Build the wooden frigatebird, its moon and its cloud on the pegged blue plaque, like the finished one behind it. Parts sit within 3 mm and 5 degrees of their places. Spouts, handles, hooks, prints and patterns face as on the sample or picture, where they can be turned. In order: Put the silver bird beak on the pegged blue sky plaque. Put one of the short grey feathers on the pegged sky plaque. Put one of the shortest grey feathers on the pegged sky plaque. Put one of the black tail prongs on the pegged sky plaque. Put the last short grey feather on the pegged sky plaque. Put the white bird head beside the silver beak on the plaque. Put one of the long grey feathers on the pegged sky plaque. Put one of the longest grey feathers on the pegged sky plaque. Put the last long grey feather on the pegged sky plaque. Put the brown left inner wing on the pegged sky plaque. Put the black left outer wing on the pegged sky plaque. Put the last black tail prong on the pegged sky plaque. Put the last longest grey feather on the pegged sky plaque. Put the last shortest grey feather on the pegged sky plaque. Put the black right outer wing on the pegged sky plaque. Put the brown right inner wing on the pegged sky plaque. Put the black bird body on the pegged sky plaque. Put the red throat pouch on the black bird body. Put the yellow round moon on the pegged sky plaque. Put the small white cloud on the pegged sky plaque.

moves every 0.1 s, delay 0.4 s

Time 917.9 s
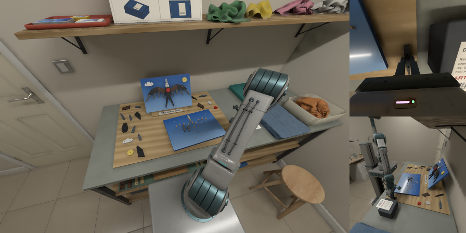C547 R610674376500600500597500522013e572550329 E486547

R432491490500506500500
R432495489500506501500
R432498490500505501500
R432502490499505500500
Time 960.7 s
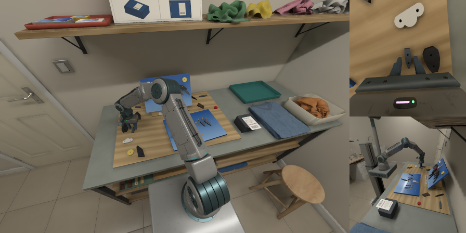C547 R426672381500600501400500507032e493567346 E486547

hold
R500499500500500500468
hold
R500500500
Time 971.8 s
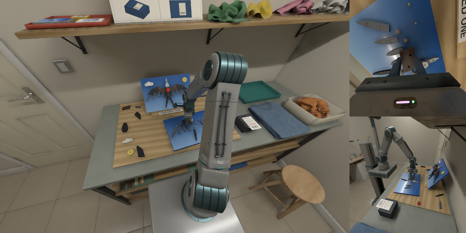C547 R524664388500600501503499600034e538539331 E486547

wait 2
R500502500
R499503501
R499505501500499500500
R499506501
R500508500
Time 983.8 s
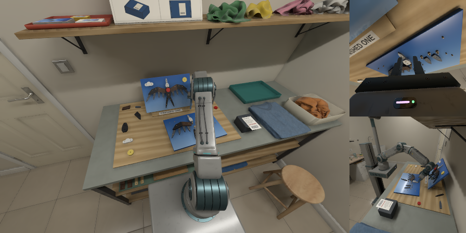C547 R540657417489591460596500473028e534574359 E486547

R514500534497548508500
R512499537499548508500
R510499540500548508500
R506500546501548508500
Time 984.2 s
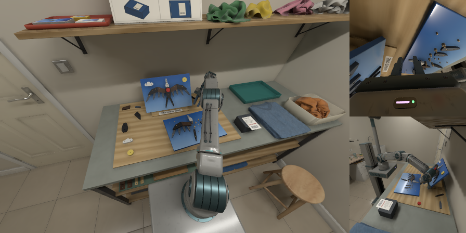C547 R546657429459586469560500420028e548591363 E486547

R503501551502548508500
R497504558503545507500
R492509562504540505500
R487520554503528503500
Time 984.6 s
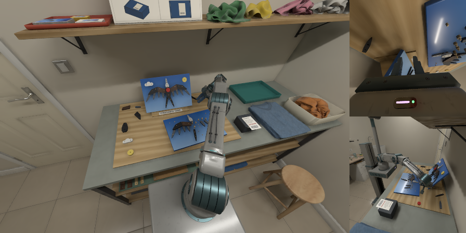C547 R552657443439579501498500400028e558593361 E486547

R486527540502517501500
R490526523
R494518511
R499509503501501500500
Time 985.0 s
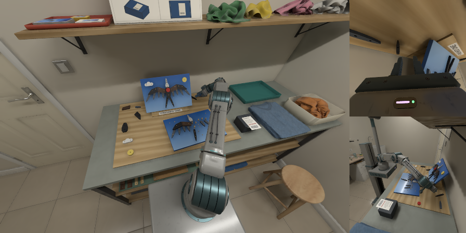C547 R551658465444572540441499419028e556592361 E486547

hold
hold
hold
hold
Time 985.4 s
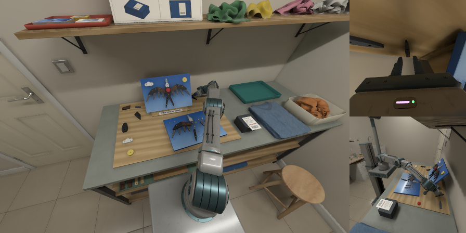C547 R547667476449571549430499429028e553606364 E486547

R499504499
R499509499
R499511499
R500510500
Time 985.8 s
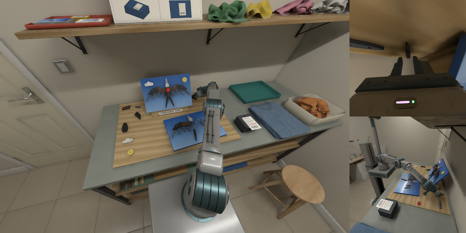C547 R547668476450571550429500429028e553606364 E486547

R500507500
R500505500
R500502500
hold
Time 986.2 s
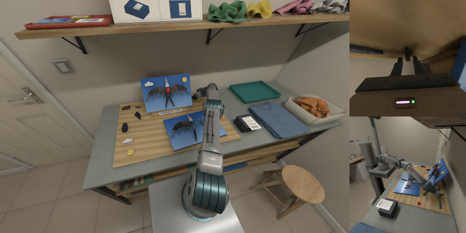C547 R547671476450571550429500429028e553607364 E486547

R500500500500501500486
hold
hold
hold
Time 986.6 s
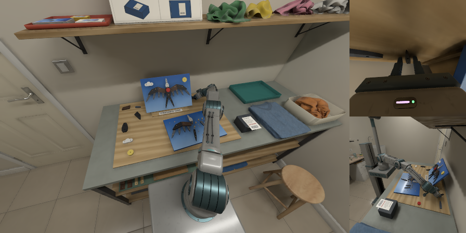C547 R547673476450571550429500429028e553609365 E486547

R500500500500500500486
hold
hold
hold
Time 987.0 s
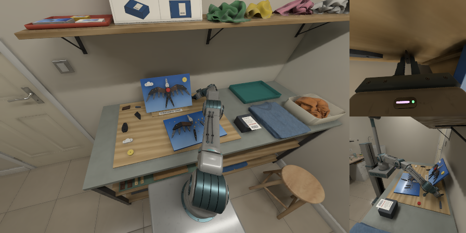C547 R547673476450571550429500430014e553608365 E486547

R500495499
R500488499
R501476494
R502468486
R505468473500501500500
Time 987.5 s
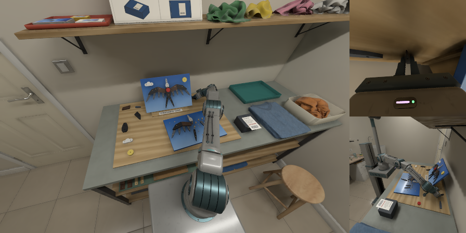C547 R547673476450571550429500430012e553608365 E486547

R506475460500502500500
R506483449500503500500
R505489440500503500500e505435468
R505495433499503500500e507443465
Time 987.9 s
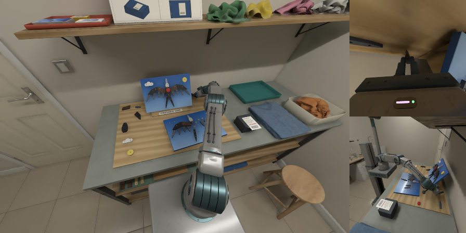C547 R548665473450570550429500430012e553597363 E486547

R505499431499503500500
R504501430499503500500
R503501431499503500500
R501501431499503500500
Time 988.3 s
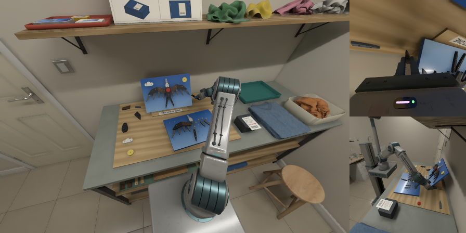C547 R550657451453570553426501433012e555569353 E486547

R500501431499503500500
R499502431
R499502431500502501500
R499503432500503501500
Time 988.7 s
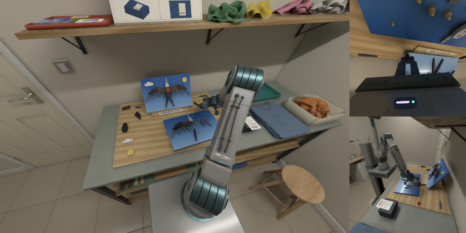C547 R552657424456571555423501437012e560551338 E486547

R498506432500503501500
R497510436499503500500
R498516445
R498518459500502500500
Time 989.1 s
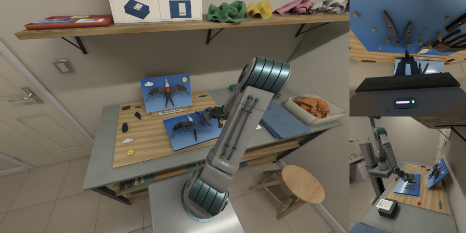C547 R551657396457570557420501440012e562540323 E486547

R499517477
R500513491
hold
hold
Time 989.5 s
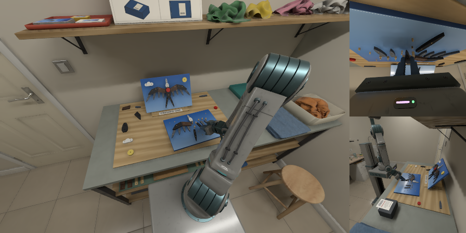C547 R550662372460571558418500442012e563535315 E486547

hold
hold
hold
R499502499500499500500
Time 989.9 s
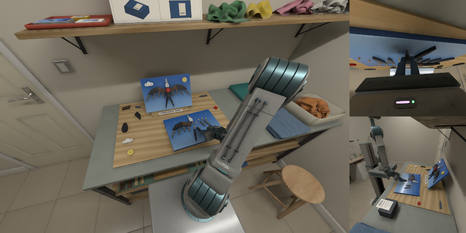C547 R550666368460571558418500443012e566538317 E486547

R499504499
R499506499
R500506500
R500508500
R500509500
R500508500
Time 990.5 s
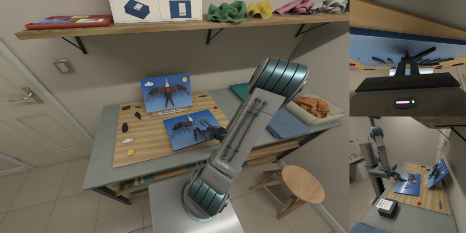C547 R550667368459571558418500442012e567539318 E486547

R500505500
R500502500
R500501500
hold
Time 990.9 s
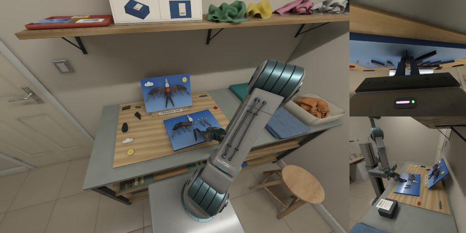C547 R550669368459570558418501442012e568541320 E486547

hold
R500501500499499500510
R500501500499499500506
hold
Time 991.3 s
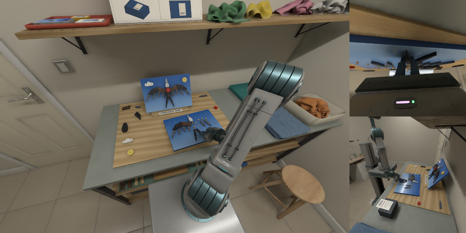C547 R550670368459570558418500442012e569541321 E486547

hold
R500500500
R500495500500501500500
R500489502
R501484511500502500500
R504483524500502500540
